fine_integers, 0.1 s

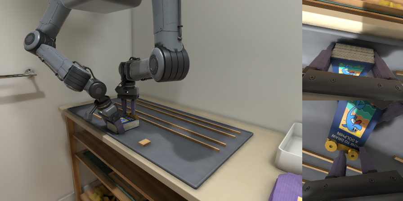R 142 35 66, 0 -1 -100, -58 81 -1, 33. L 44 11 23, 39 -1 -92, 2 100 0, 84. Base. Camera -378 -634 372, 68 68 -28, 71 -71 1
14153,3483,6598,-9600,29892,-108,3339,4368,1070,2306,274,27397,-119,8400,0,0,0

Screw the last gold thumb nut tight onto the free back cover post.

14160,3478,6598,-16339,26868,-9,3339,4365,1087,2269,258,27405,-89,7100,-3,-5,0
